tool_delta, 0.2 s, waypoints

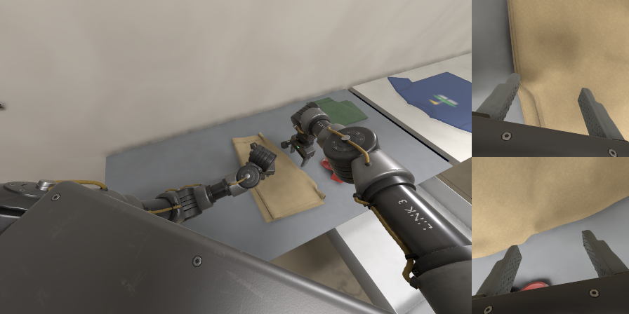R 299 659 470, 12 99 6, -39 -1 92, 77. L 100 661 376, 5 97 25, 100 -6 2, 74. Base. Head 20 54. Camera 1532, 0 81 58, 100 0 0

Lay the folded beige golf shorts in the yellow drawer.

R504498502501501504500 L502498502506495483500 B500500500 E499500
